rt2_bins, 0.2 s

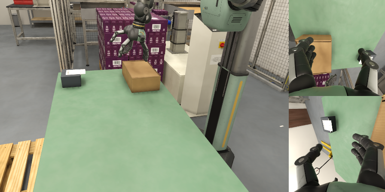R 668 -98 233, 71 2 -70, -71 0 -71, 80, tips 0 -49 145, 23 49 147, 0 49 147, -23 49 147. L 620 123 237, 16 1 -99, 99 2 16, 120, tips 0 69 145, 23 -68 146, 0 -68 147, -23 -67 146. Base. Camera 838 1181 587, -23 -85 -48, -97 24 4

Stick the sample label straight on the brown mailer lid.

0 128 128 110 128 128 128 92 128 128 128 128 128 128 128 128 128 128 128 128 128 128 110 128 128 128 13 128 128 128 128 128 128 128 128 128 128 128 128 128 128 128
